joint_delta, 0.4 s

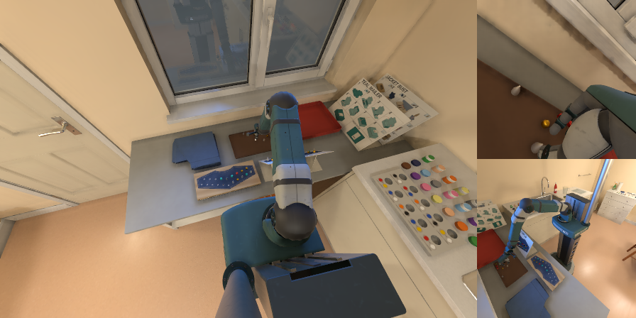R joints 10 69 86 -12 0, 677 -94 52, 0 0 -100, 98 -18 0, 9, tips 15 29 125, 15 65 126, 7 43 74. Torso joints 778. Base. Camera 6 160 934, 50 -9 -86, -19 -98 0

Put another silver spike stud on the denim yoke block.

R500532476491500499t500499500i500500500m500500500 B500500500
